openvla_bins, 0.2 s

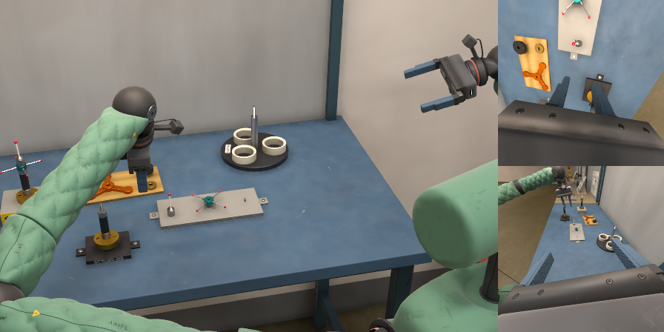R 394 -177 1596, -95 29 8, -17 -73 66, 110. L -238 29 1527, -3 70 71, 13 71 -70, 42. Camera 1863, -1 -84 -54

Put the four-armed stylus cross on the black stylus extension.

128 128 128 128 128 128 255 144 126 140 141 93 92 97
